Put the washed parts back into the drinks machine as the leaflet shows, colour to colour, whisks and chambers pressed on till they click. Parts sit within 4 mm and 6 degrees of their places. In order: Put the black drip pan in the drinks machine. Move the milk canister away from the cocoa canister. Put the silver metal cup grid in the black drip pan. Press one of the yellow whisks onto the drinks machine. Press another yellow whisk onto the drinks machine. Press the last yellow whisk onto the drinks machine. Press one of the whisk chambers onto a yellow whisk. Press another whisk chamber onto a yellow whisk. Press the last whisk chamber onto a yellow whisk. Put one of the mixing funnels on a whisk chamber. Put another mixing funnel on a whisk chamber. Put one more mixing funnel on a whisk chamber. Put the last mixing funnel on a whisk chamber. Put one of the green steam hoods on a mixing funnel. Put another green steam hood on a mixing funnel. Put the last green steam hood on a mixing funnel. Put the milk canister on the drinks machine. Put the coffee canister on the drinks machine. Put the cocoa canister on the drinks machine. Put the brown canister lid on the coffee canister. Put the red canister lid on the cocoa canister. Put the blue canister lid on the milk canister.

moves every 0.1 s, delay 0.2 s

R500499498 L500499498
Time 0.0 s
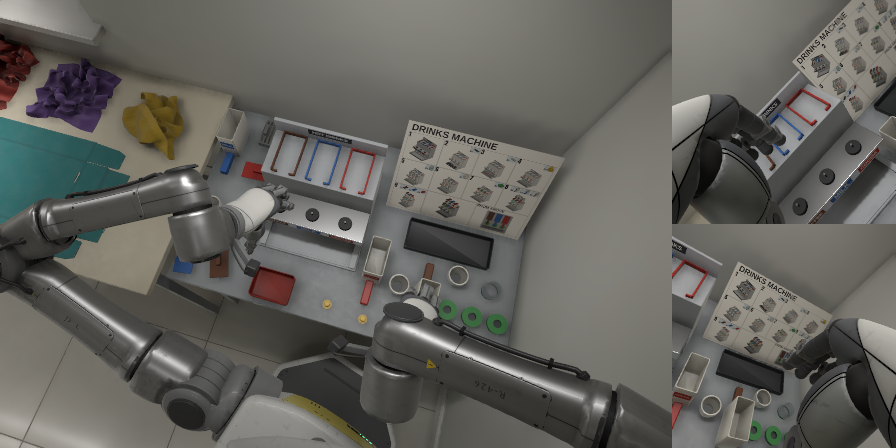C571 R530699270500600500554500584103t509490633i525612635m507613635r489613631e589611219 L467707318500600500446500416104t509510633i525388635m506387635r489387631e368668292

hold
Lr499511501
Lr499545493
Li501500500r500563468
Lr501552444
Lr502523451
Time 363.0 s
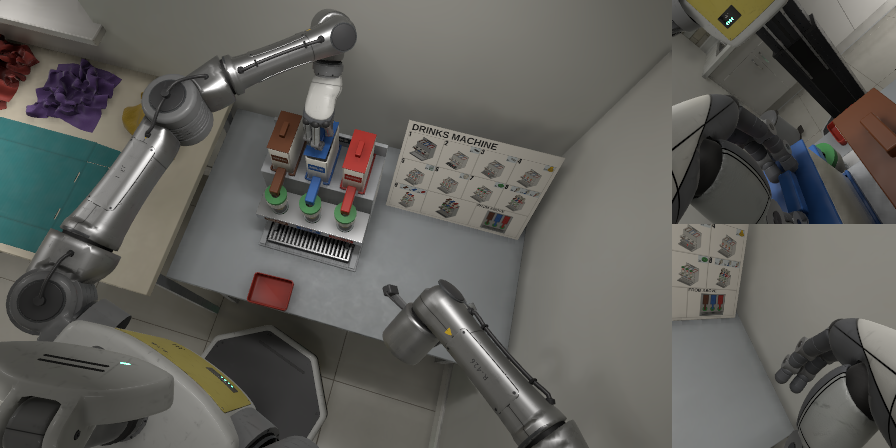C571 R556733276500600500593500536066t512509634i526592636m507592635r489543571e571640202 L492722381508599491528507596034t514476634i526425635m507425635r489453560e429669360

L502505494508500507500t499486497
L500504496505500505500t499486497
Lt499486497m500506498
Lt499485497i499507499
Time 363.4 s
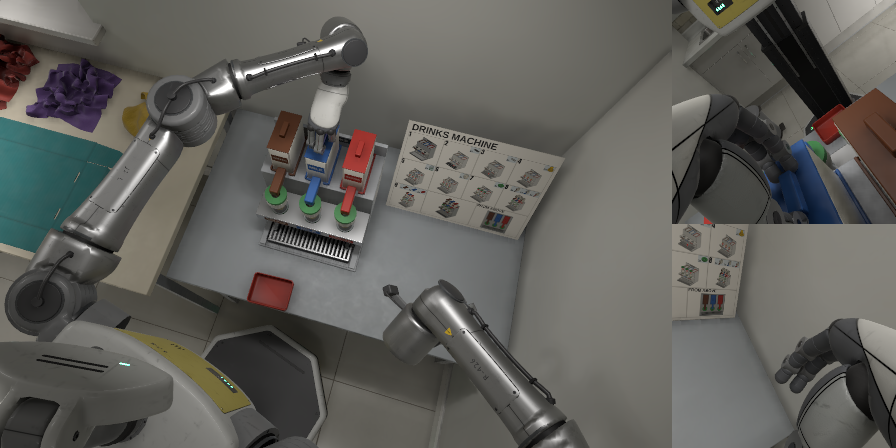C571 R556733276500600500593500536066t512509634i526592636m507592635r489543571e571640202 L493725380498600501528500596034t514476634i526425635m507425635r489453560e431668359

L498500499t499485497
Lt499488498i499506499m500505499
Lt499495499i500503499m500502499
Lt500501500i500500499m500500499
Li500499500m500499500
hold
Lt500501500i500499500m500499500
Lt500502500i500498500m500498500
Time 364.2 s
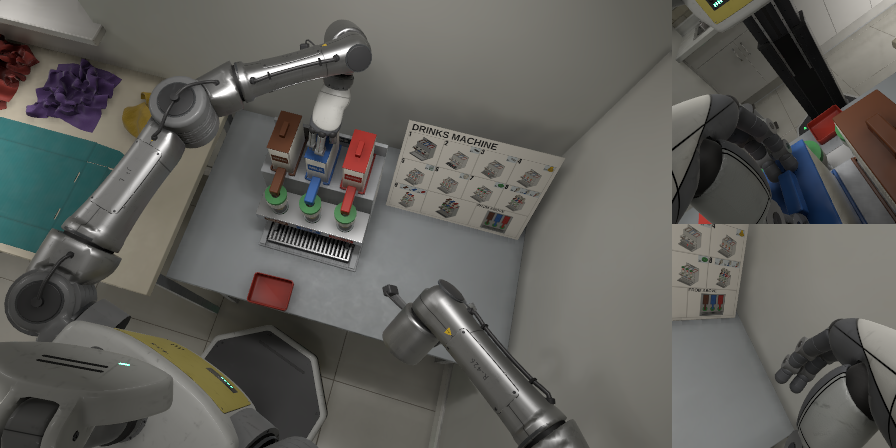C571 R556733276500600500593500536066t512509634i526592636m507592635r489543571e571640202 L493725380497600501528499596038t514478634i526423635m507424635r489453560e432668359

Lt499506500i499492500m500493500r500501502
Lt499508500i499490500m500490501r500503506
Lt498510500i499487500m500488501r500503507
Lt498510500i500489500m500486501r500502507
Lt499509500i500491500m500485500r500501505
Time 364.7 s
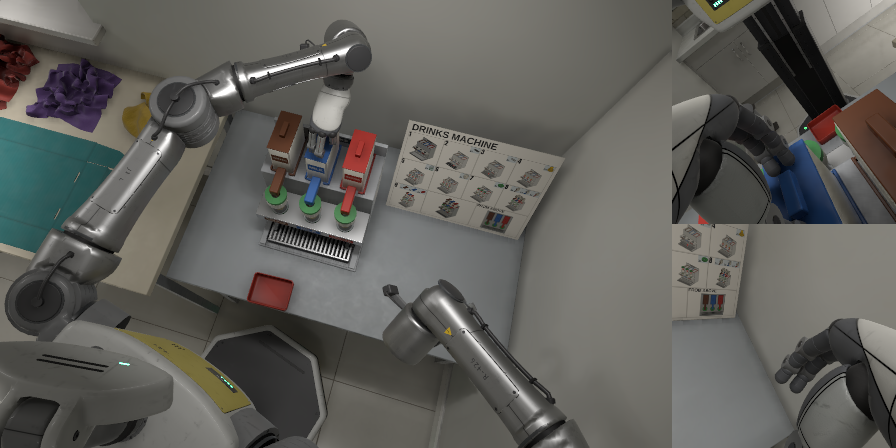C571 R556733276500600500593500536066t512509634i526592636m507592635r489543571e571640202 L493725380497600501528499596056t513486634i525413635m507415635r489456565e432668359

Lm499487500
Lm499491500r500500502
hold
L498493498m500498500
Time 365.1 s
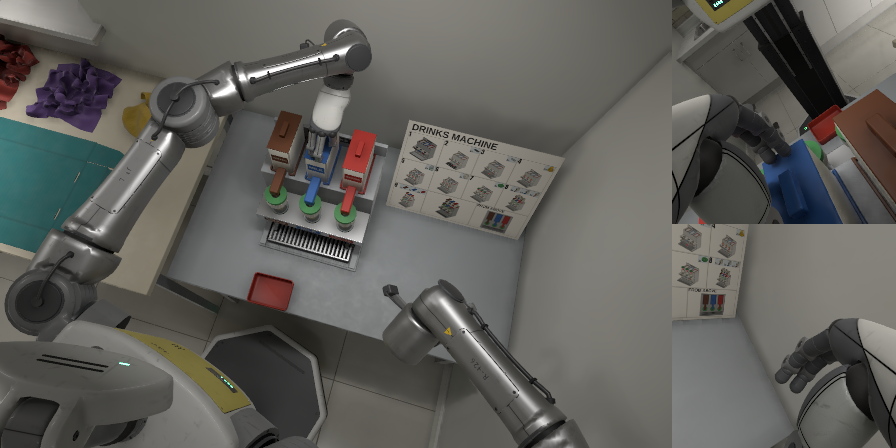C571 R556733276500600500593500536066t512509634i526592636m507592635r489543571e571640202 L493725380497600501528500596077t511495634i525404635m506399635r489457570e432668359

L497484498m501500500
L496474498m501504500
L493470497m500505500
L483471492m500505500e481483506
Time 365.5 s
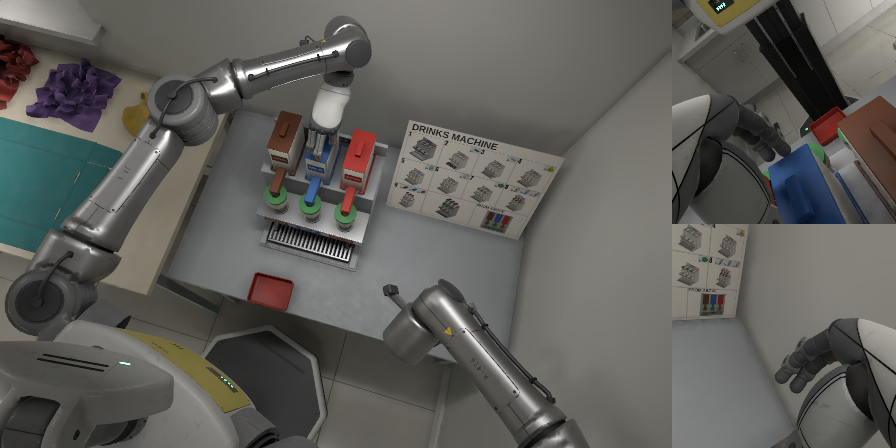C571 R556733276500600500593500536066t512509634i526592636m507592635r489543571e571640202 L493719380498600501528499596078t511495634i525404635m507399635r489457571e431665359

L470477485500500499500e460482515
L457485479499500499500e445486519
L450490475e439489516
L449495473498500499500
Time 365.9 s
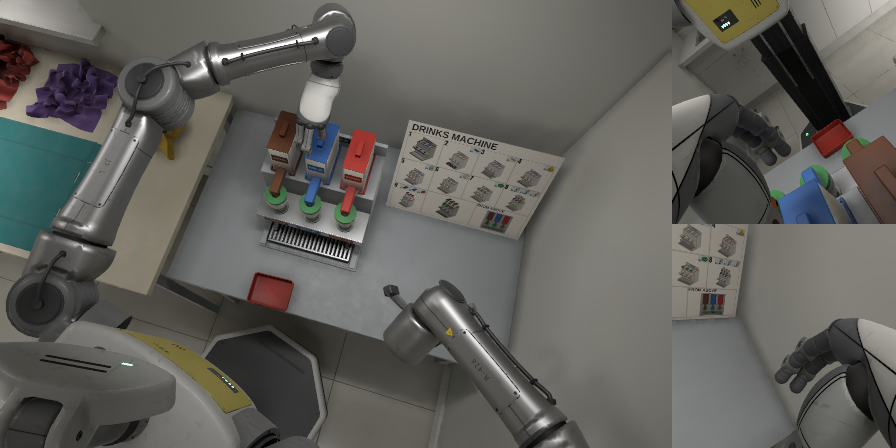C571 R556733276500600500593500536066t512509634i526592636m507592635r489543571e571640202 L483710375498600502528498596075t511495634i525404635m507403635r489457571e415657364

L451498474498500499500
L457499477
L464500481e463496501
L473500485498500500500
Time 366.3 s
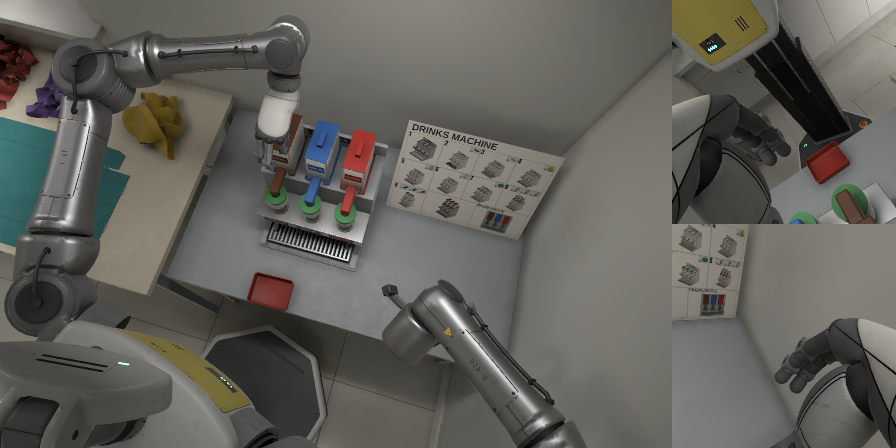C571 R556733276500600500593500536066t512509634i526592636m507592635r489543571e571640202 L465709366500600501528499596075t511495634i525404635m507403635r489457571e396655368

L480500489
L488500494499500500500
hold
hold
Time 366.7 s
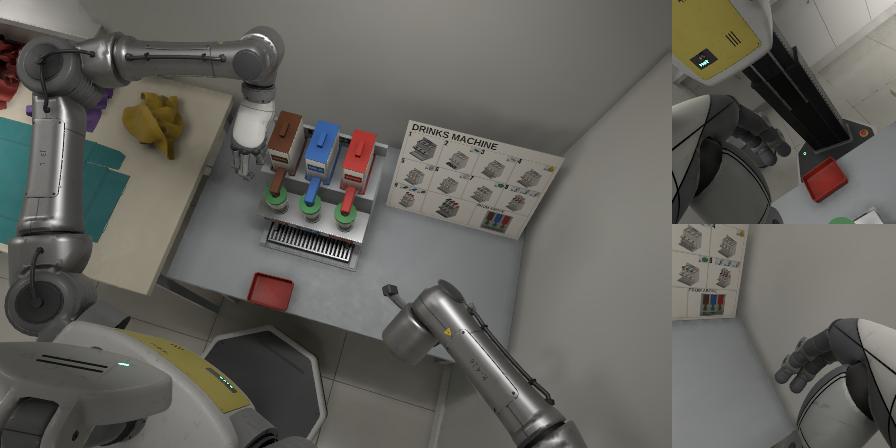C571 R556733276500600500593500536066t512509634i526592636m507592635r489543571e571640202 L455709360500600500528500596075t511495634i525404635m507403635r489457571e382653368

hold
hold
hold
L499499498
hold
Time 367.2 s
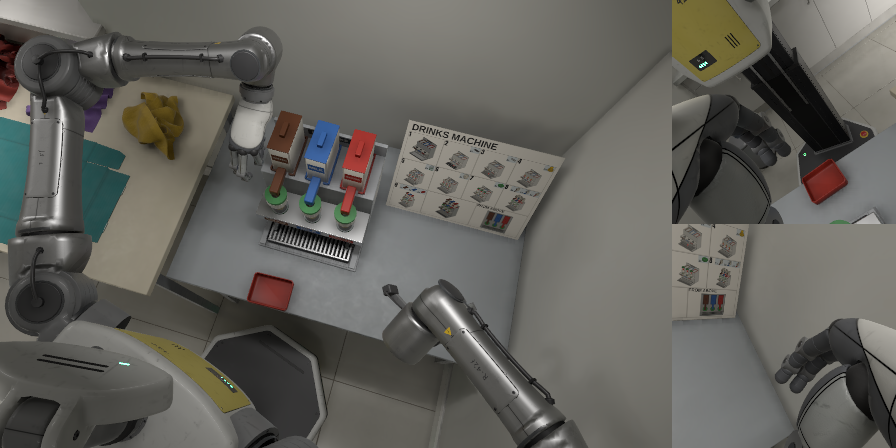C571 R556733276500600500593500536066t512509634i526592636m507592635r489543571e571640202 L455709360500600500528500596075t511495634i525404635m507403635r489457571e382653368

L500499499
hold
hold
hold
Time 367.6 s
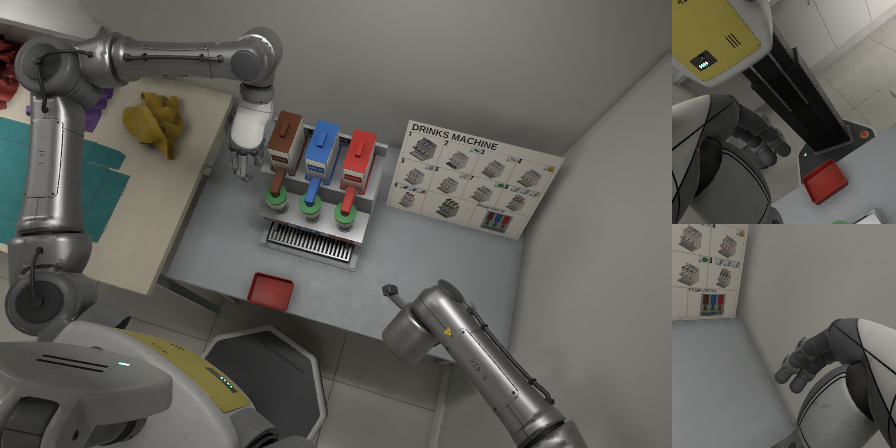C571 R556733276500600500593500536066t512509634i526592636m507592635r489543571e571640202 L455709360500600500528500596075t511495634i525404635m507403635r489457571e382653368

hold
hold
hold
hold
